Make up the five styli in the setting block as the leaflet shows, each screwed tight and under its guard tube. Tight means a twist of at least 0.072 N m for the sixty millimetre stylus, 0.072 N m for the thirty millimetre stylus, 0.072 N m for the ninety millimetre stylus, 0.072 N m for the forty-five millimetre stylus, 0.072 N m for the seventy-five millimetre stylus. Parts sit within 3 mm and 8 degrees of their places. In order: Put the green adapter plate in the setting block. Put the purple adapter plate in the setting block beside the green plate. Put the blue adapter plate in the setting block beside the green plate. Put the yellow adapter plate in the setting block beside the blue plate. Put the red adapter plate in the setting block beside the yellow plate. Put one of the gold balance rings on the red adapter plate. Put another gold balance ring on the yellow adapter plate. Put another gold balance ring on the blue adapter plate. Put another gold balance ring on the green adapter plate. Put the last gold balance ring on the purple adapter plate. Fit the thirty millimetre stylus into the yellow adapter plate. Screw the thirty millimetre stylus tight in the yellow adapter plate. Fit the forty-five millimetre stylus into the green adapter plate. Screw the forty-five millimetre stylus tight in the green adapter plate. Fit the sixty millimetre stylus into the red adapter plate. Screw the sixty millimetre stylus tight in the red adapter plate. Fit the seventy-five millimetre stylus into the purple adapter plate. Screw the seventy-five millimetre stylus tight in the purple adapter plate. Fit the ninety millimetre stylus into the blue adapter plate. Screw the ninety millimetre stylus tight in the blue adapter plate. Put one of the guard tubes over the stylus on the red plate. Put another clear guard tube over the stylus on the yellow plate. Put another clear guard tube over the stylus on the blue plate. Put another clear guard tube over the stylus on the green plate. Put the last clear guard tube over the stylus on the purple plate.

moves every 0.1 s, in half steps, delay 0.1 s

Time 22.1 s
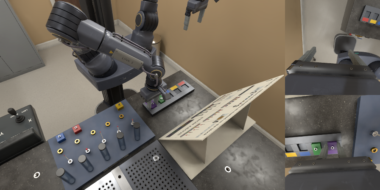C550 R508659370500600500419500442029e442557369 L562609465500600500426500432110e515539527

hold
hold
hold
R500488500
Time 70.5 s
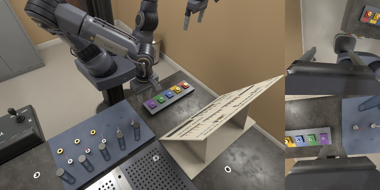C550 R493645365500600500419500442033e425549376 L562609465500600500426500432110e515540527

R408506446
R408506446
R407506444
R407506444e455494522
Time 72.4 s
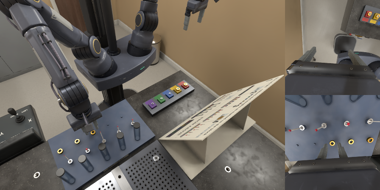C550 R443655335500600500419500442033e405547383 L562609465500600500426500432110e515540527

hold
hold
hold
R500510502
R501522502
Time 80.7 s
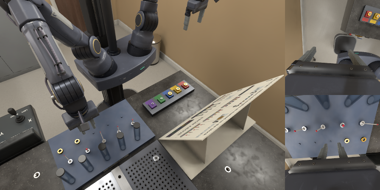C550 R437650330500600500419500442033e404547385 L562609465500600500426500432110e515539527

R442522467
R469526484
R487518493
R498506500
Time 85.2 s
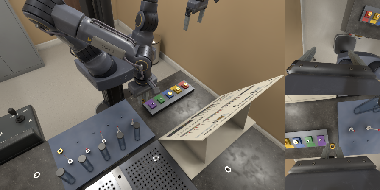C550 R501644368499600500419500442019e431551374 L562609465500600500426500432110e515540527

R584496554e573518489
R577504548e572520493
R553514534e553518495
R528520519
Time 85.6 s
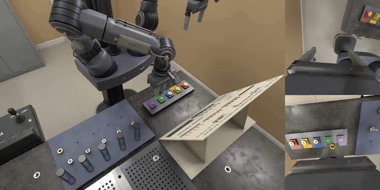C550 R517645378499600500419499442019e446555372 L562609465500600500426500432110e515540527

R510514509
R501506502
hold
R498500500
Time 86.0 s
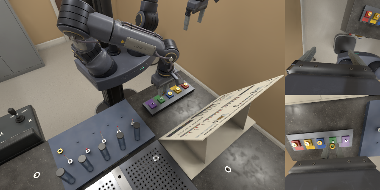C550 R519647379500600500419500442019e448556372 L562609465500600500426500432110e515540527

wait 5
R496498501
hold
hold
R498500500
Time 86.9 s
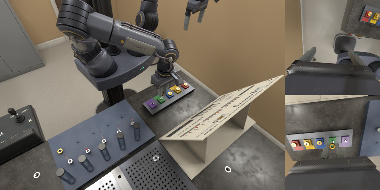C550 R519647378500600500419500442019e448556372 L562609465500600500426500432110e515540527

hold
R498502500
R498516501
R497530503
R497532503
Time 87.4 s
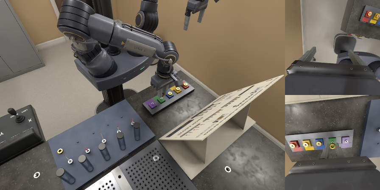C550 R519651379500600500419500442019e449557371 L562609465500600500426500432110e515540527

R498528501
R498522500
R498516500
hold
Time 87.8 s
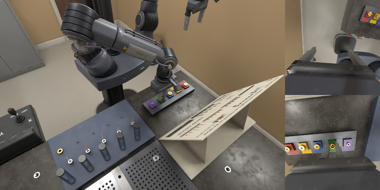C550 R519656378500600500419500442019e451559370 L562609465500600500426500432110e515540527

R498502501
hold
hold
R498500501500500500510
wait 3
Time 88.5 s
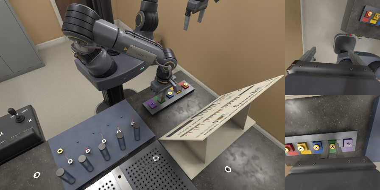C550 R519656379500600500419500442020e451559370 L562609465500600500426500432110e515540527

hold
R498498500
R496486499
R495466497
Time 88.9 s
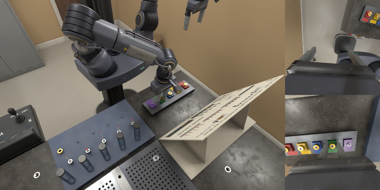C550 R518656378500600500419500442029e451558370 L562609465500600500426500432110e515540527

R475456485500500500504
R444458468
R419468453e416474506
R409482444e412478507
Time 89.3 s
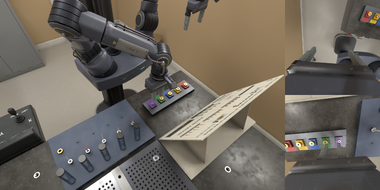C550 R508647372500600500419500442033e438553372 L562609465500600500426500432110e515540527

R403492441500500500500e416480514
R403498441e425482521
R405500441e432484524
R405500443e440486526
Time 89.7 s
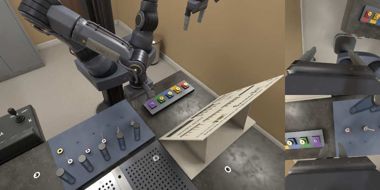C550 R487646359500600500419500442033e421549376 L562609465500600500426500432110e515540527

R405500443e446486528
R405500443e452488527
R405500443
R405500441
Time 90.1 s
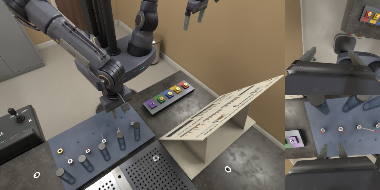C550 R466647346500600500419500442033e410546382 L562609465500600500426500432110e515540527

R405498443
R405498443
R405500443
R407500444
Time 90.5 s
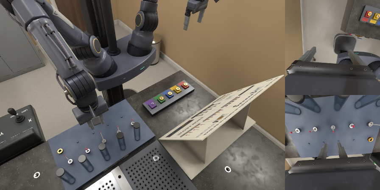C550 R446647334500600500419500442033e405546386 L562609465500600500426500432110e515540527

R403500441
R405502443
R408508446e475520484
R412518447
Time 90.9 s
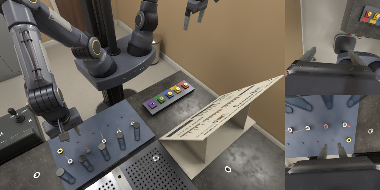C550 R425648321500600500419500442033e401549384 L562609465500600500426500432110e515540527

R433526461
R461534476
R483528492
R496514499
